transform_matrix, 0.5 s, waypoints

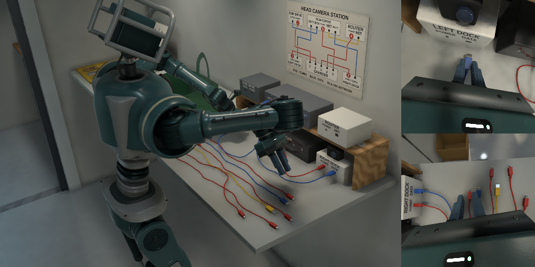R 419 -252 110, 12 -55 -82, -98 -22 0, 20. L 562 200 49, 57 1 -82, 0 -100 -1, 15. Base. Camera -390 -1240 933, 40 79 -46, 86 -49 -9
right matrix: 0.179 -0.976 0.122 0.419 -0.805 -0.217 -0.552 -0.252 0.565 0.001 -0.825 0.110; gripper: 0.020
left matrix: 0.822 0.003 0.570 0.562 -0.002 -1.000 0.008 0.200 0.570 -0.008 -0.822 0.049; gripper: 0.015
base: 0.000 0.000 0.000

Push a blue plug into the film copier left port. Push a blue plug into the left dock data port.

right matrix: 0.181 -0.976 0.123 0.419 -0.805 -0.218 -0.552 -0.251 0.565 0.001 -0.825 0.110
left matrix: 0.819 0.004 0.574 0.585 0.003 -1.000 0.002 0.209 0.574 0.000 -0.819 0.051; gripper: 0.000
